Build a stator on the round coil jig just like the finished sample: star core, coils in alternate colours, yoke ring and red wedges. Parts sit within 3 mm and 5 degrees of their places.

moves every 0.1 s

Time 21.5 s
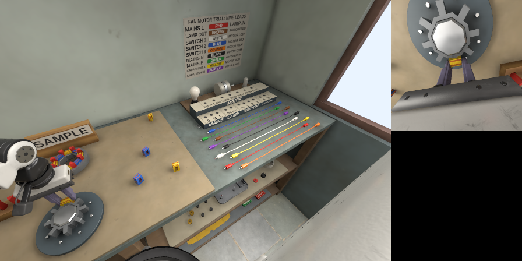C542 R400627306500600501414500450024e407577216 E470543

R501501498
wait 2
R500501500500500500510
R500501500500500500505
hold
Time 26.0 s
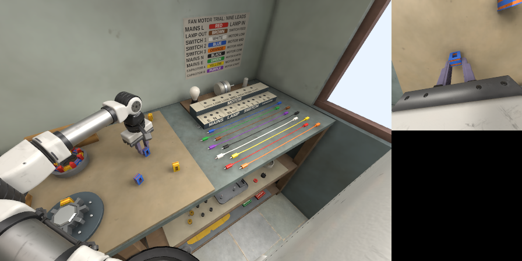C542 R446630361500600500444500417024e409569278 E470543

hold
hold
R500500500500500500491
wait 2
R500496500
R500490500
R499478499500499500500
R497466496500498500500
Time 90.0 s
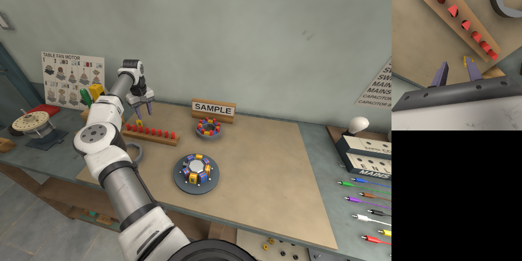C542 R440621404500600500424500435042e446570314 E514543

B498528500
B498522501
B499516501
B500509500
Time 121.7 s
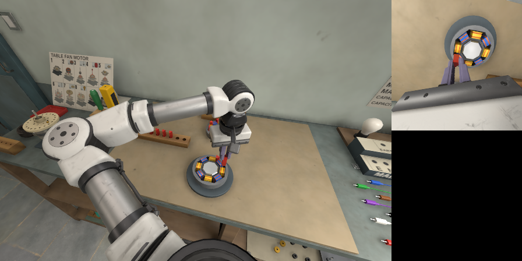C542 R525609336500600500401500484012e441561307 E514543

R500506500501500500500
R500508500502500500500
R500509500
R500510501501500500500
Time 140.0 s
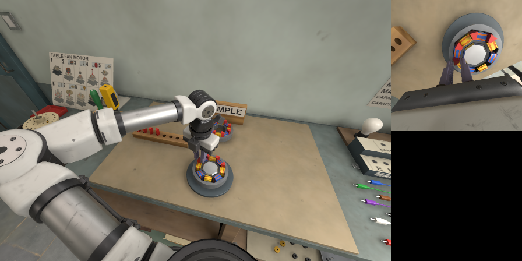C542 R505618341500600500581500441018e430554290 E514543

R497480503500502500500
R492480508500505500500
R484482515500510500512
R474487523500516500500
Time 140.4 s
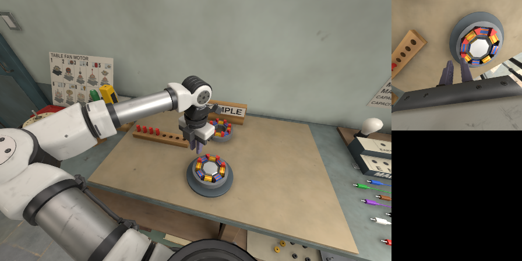C542 R499609345500600500574500432018e430552288 E514543

R466492531500523500500
R460495536500529500500
R457497539500532501500
R456499540501534501500
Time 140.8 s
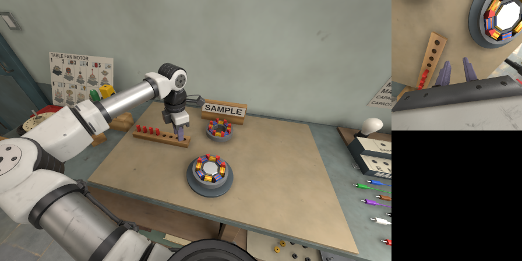C542 R482607361501600500539499408030e428558288 E514543

R456501540501535501500
R456503540501534501500
R459506537501530501500
R464511533500526501500
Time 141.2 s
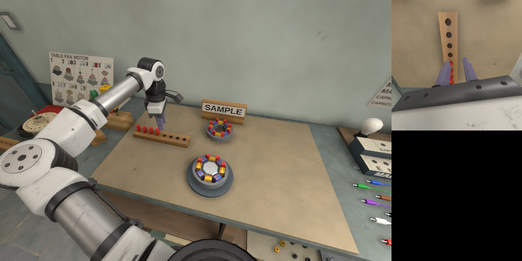C542 R464610376501600500493500400030e430563293 E514543

R472514526500520501500
R481516518501513501500
R490515510501507501500
R495511505
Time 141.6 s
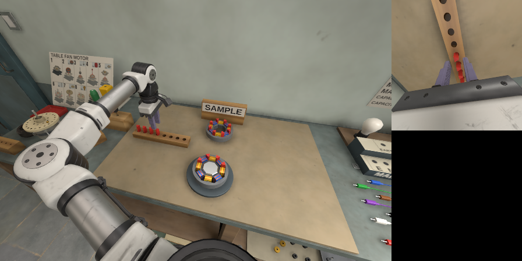C542 R457616383501600499476500403030e432567297 E514543

R499506502
hold
hold
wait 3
R500504500
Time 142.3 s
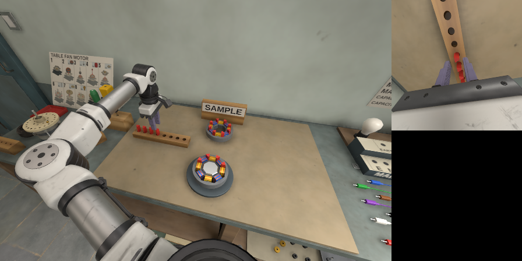C542 R457617383501600500476500403030e432567297 E514543

R500508500
R499514500499500500500
R499516500499499500470
R500512500
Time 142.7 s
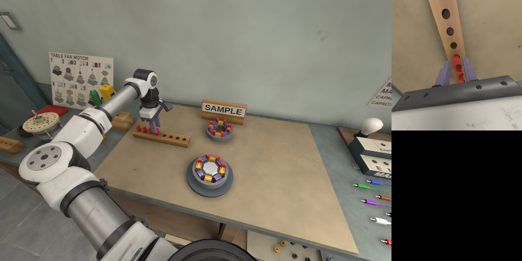C542 R457622383501600499476499403030e431570297 E514543

R501505500
R500502500
hold
hold
hold
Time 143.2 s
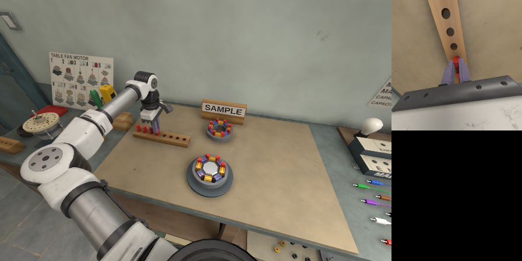C542 R457623383501600499476499403012e431571297 E514543

hold
R500497500
R500492500
R500483500
R501477500
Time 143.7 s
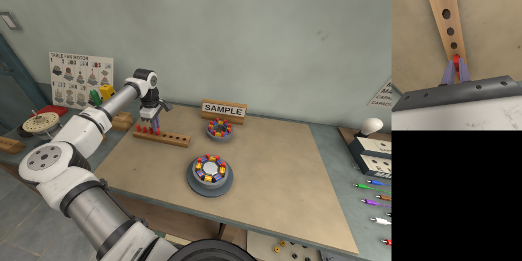C542 R457620383501600499477499403012e431569297 E514543

R502472498500497500500
R505470494500493500500
R512472487500485500500
R519477478500477500500
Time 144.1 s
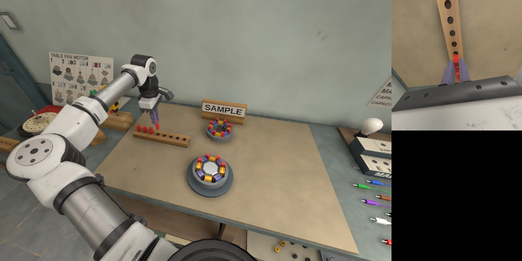C542 R458609381501600499484499401012e432562296 E514543

R526484470500468500500
R532491464500461499500
R535496461500456499500
R535499461499454499500
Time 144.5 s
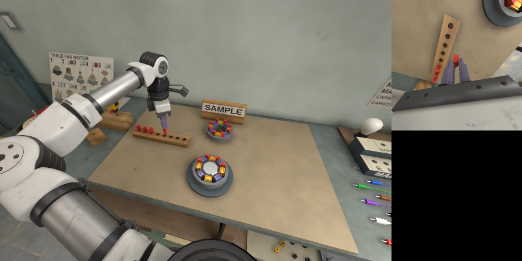C542 R472603366500600500542500409012e429556288 E514543

R534501461499454499500
R534502462500454499500
R535502461500454499500
R535503460500455499500e499490490
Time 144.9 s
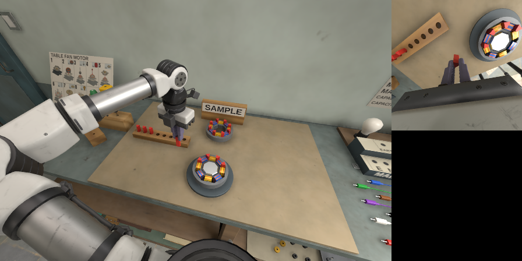C542 R487603350500600501590500456012e428548281 E514543

R534505461499458499500e498500496
R531508465499464499500e500498499
R525510472499473499500e500501502
R518511480500482500500e498509505
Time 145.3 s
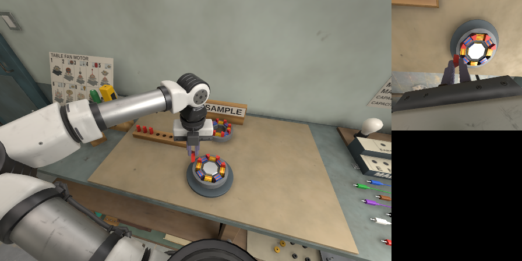C542 R500606335500600500600500507012e428548281 E514543

R510511488500491500500e498512505
R505508495
R502504499500499499500
hold
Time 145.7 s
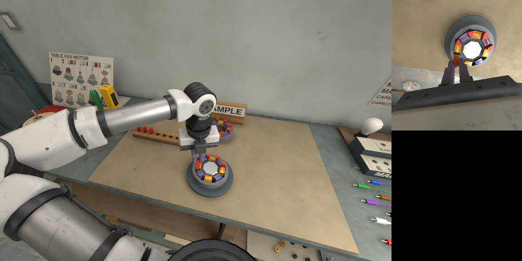C542 R503609332500600500599500515012e427551282 E514543

R500500500500500500500
hold
hold
R500502500
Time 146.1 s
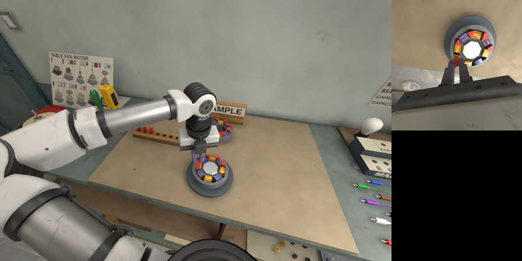C542 R503609332500600500599500515012e427551282 E514543

R500504500
R500506499
R500507499
R500509500500499500500
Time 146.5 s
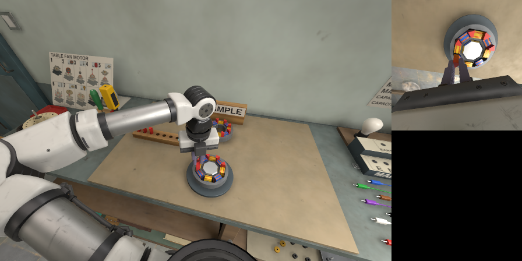C542 R503611332500600500599500515012e427551282 E514543

R500511500
R500514500
R500515500
R500514500
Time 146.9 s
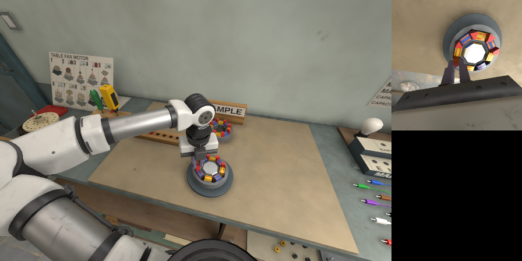C542 R503617332500600500599500516012e427554283 E514543

R500511500
R500508500
R500504500
hold
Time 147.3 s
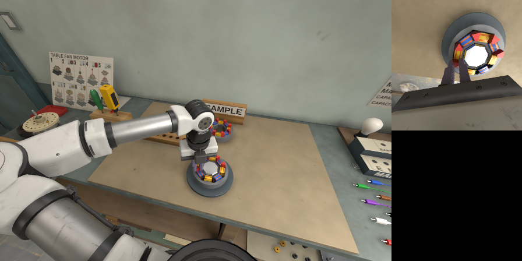C542 R503620332500600500599500516012e427555284 E514543

hold
R500501500500500500510
R500501500500500500506
hold
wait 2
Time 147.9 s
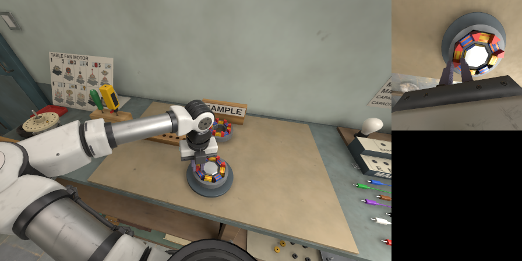C542 R503620332500600500599500516018e427555284 E514543

hold
R499498500
R500495500
R500489500
R500483500
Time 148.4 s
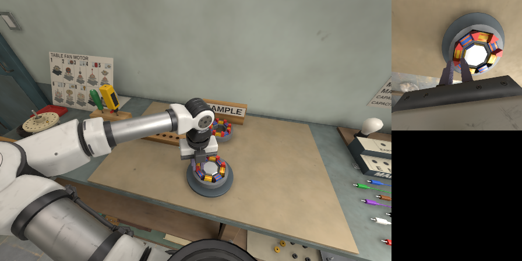C542 R503618332500600500599500516018e427554283 E514543

R498479502500499500500
R494478506500497500500
R486481515500493500512
R477485524500487500500
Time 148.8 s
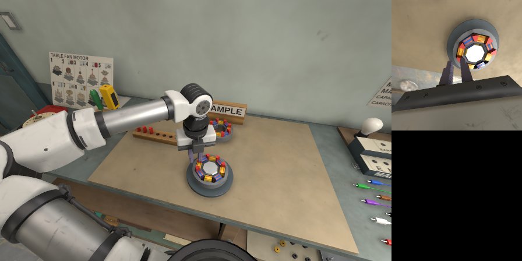C542 R501610334500600501598500519018e427550281 E514543

R468490532500482500500
R462495538500478500500
R459497541500474500500
R458499543500472500500e502501507
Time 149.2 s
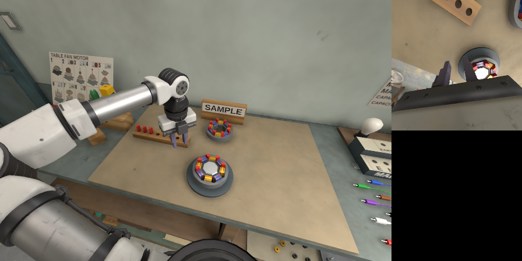C542 R484606350501600500586500551030e427549280 E514543

R458499543501471501500e504502511
R457500543501471501500
R457501543501472500500
R458503542501473500500
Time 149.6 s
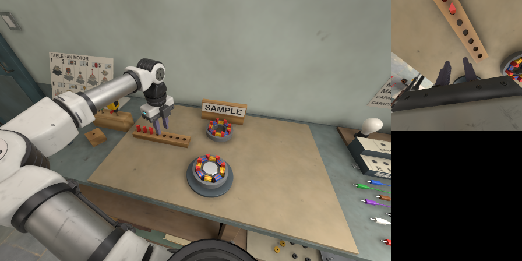C542 R466607368501600500558500582030e429550286 E514543

R462507539500476501500
R467512534500480501500
R475516526501485501500
R483518518501489500500
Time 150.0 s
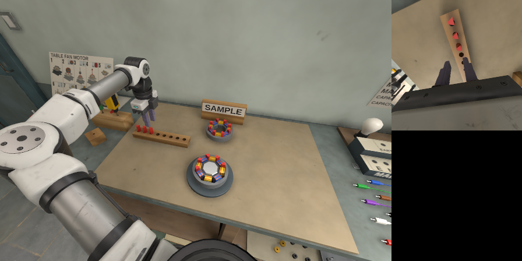C542 R451612382501600499530501595030e433554294 E514543

R491516510501494500500
R496512505
R499507502
hold
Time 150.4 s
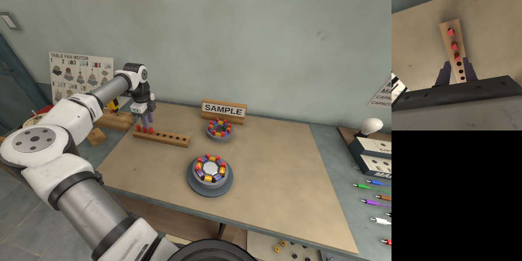C542 R449617385501600499525500597030e433557296 E514543

hold
hold
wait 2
R500503500500499500500
R500508500
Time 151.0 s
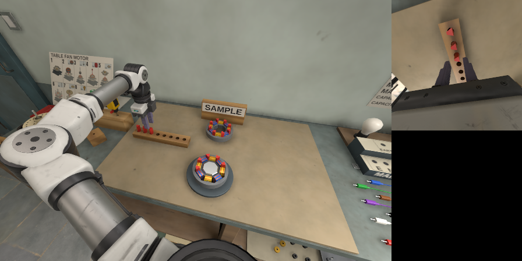C542 R449617385501600500525500597030e433557296 E514543

R500514500
R500517500500500500470
R500512500
R500505500
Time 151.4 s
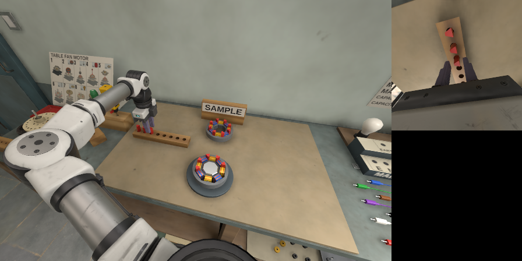C542 R449623385501600499525500597030e433560296 E514543

hold
hold
hold
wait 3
R500497500
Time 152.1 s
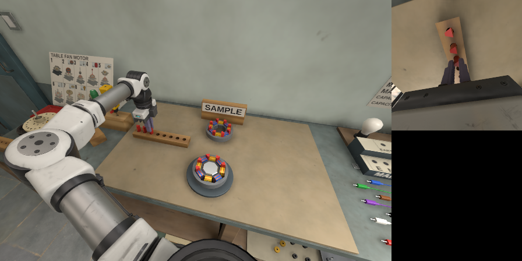C542 R449623385500600500525500597012e433560296 E514543

R500492500
R500483500
R500476499500501500500
R503472497500504500500
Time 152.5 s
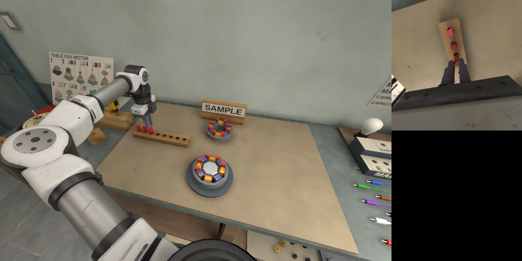C542 R449617385500600500525500597012e433557296 E514543

R507470494500508500500
R514472487500517500500
R523477479499526500500
R531485471499535501500
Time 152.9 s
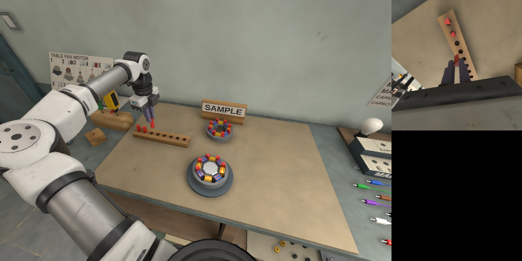C542 R453606381500600500542500591012e433551292 E514543

R536492466499541501500
R538496464499544500500
R538499464499546499500
R537501464499547500500e492509491
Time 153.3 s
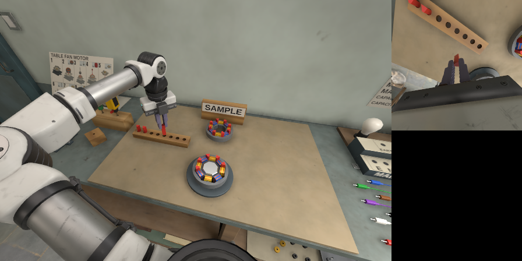C542 R471602365500600500591500542012e429550285 E514543

R536501465499547500500
R536501466499547500500
R536501467499547500500
R537501466499547500500
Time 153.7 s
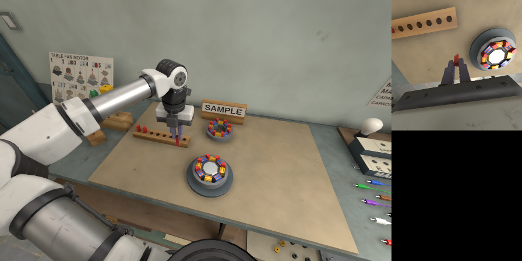C542 R484602352499600501598501482012e427553283 E514543

R537501465499547499500
R538502464499546499500
R539503463499545500500
R539505464499542500500
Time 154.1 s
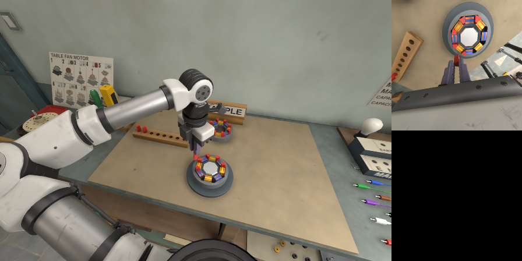C542 R502603335500600501558501418012e428557287 E514543

R535507467499536500500
R527510474499527500500
R520512481499518499500
R512511489499509499500
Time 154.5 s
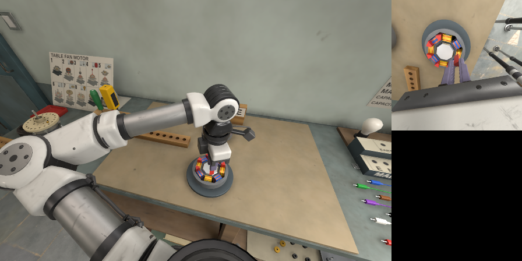C542 R514607324500600500519500402012e431561294 E514543

R505508495
R502504498500501500500
hold
hold
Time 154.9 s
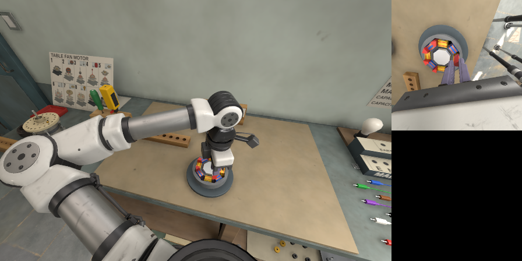C542 R516609323500600500516500401012e431562295 E514543

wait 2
R500501501
R499503501
R499506501
R500508500
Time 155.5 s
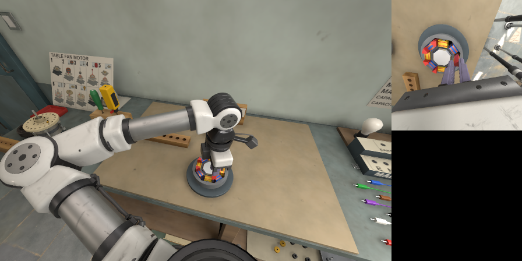C542 R516611323500600500516500401012e431562295 E514543

R500510500
R500512500
R500514500
R500515500
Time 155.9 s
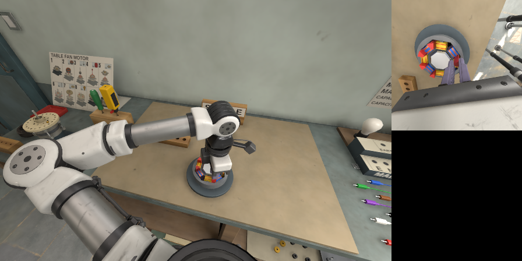C542 R516616323500600500516500401012e431565295 E514543

R500514500
R500512500
R500508500
R500504500
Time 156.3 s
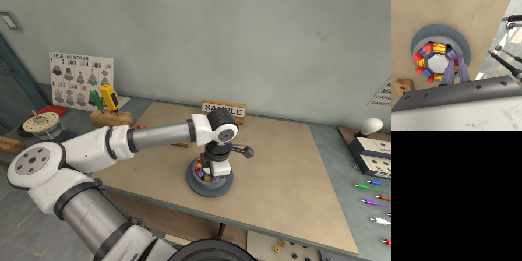C542 R516620323500600500516500401012e430567295 E514543

R500502500
hold
hold
R500500500
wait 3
R500500500500500500510
R500500500500500500506
hold
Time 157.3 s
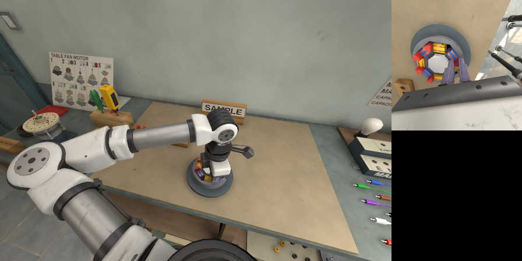C542 R516620323500600500516500401012e430567295 E514543

hold
hold
hold
R500499500
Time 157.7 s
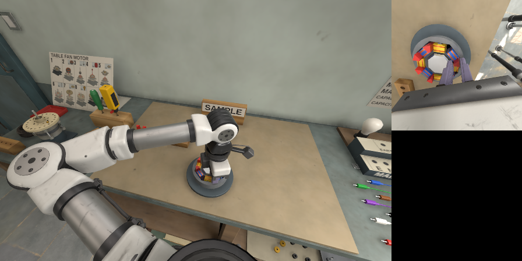C542 R516620323500600500516500401018e430567295 E514543

R500497500
R499492501
R499485501
R497480503
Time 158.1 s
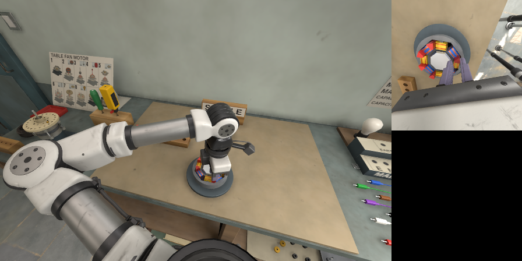C542 R516616323500600500516500401018e430565295 E514543

R491479508500501500500
R482482516500502500512
R471486525500504500500
R463491533500506500500e490497481
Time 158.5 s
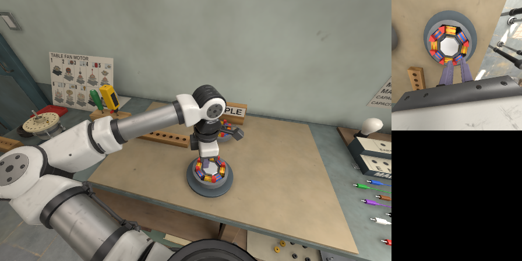C542 R506608331501600500511500401018e428564290 E514543

R457496538500507500500e492492481
R453498541500507501500e494496486
R452499542500508501500
R452499542500508500500
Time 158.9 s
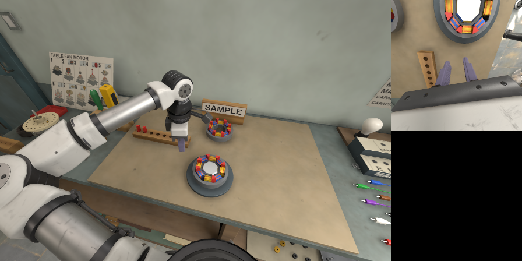C542 R486608348500600499500499400030e425563284 E514543

R453499542501508500500
R452500542501508501500
R452500542501509501500
R453500542501508501500
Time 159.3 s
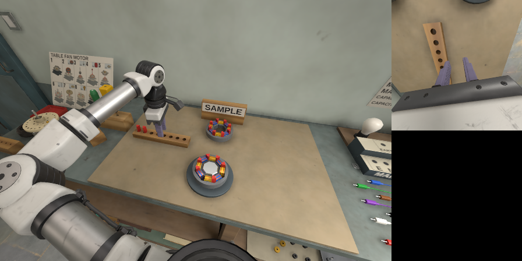C542 R465608366501600499488499401030e425566286 E514543

R453501542501508501500
R455504541501507501500
R460509537501506501500
R467513531500505501500
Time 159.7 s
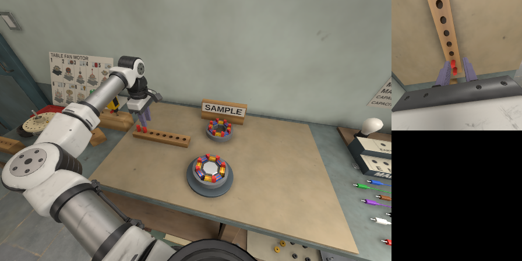C542 R447610382501600499478499402030e430567294 E514543

R476516522500504501500
R485516514501502501500
R493513508
R498508503
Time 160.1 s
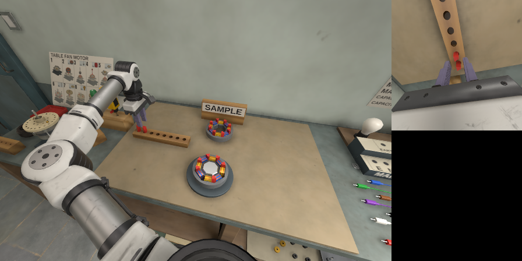C542 R441616387500600499476499403030e432569298 E514543

hold
hold
hold
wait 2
R500504501
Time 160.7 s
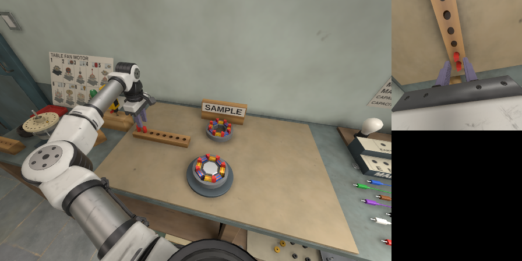C542 R441617387500600499476499403030e432570298 E514543

R500508500
R500514500
R500516500500500500470
R500512500
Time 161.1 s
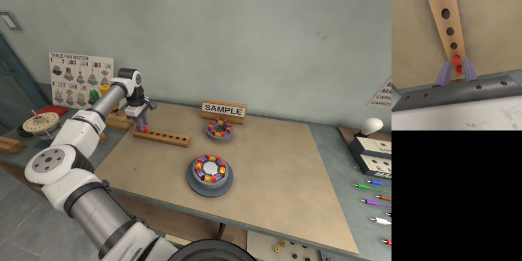C542 R441622387500600499476499403030e432572298 E514543

R500506500
hold
hold
hold
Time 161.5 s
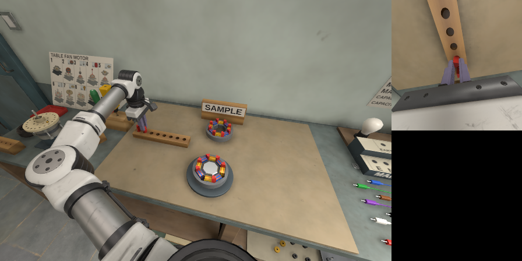C542 R441624387500600499476499403012e431573298 E514543

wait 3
R500496500
R500491500
R500483500
R501476500500499500500
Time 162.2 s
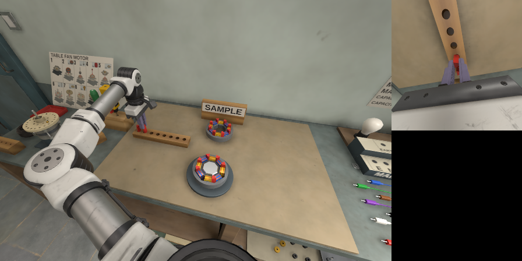C542 R441621387500600499476499403012e432571298 E514543

R503470498500496500500
R507469494500492500500
R514473486500484499500
R523478478500474499500
